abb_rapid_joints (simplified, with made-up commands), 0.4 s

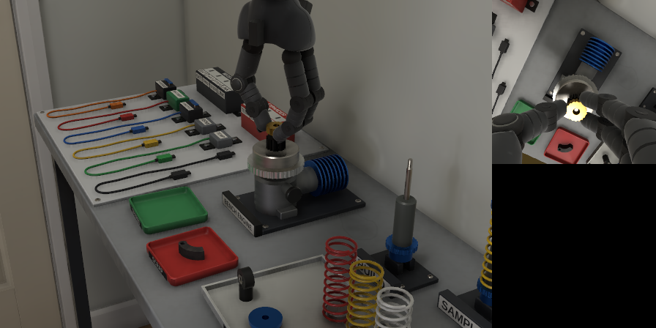R joints 143 -9 -117 101 -42 44 -109, 570 284 143, 1 1 -100, 71 -70 0, 15, tips 0 -20 177, 15 16 178, -15 20 178. Torso joints 454. Camera 421 -615 529, 11 89 -45, 99 -12 -1
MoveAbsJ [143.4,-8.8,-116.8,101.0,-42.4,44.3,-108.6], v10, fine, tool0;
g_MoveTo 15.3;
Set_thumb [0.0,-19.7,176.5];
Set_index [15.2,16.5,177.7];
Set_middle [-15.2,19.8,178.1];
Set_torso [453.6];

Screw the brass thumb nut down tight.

MoveAbsJ [137.8,-6.9,-110.3,99.9,-54.2,41.4,-64.1], v80, fine, tool0;
g_MoveTo 0.9;
Set_thumb [0.0,-6.9,171.6];
Set_index [15.2,8.8,174.9];
Set_middle [-15.2,9.1,174.2];
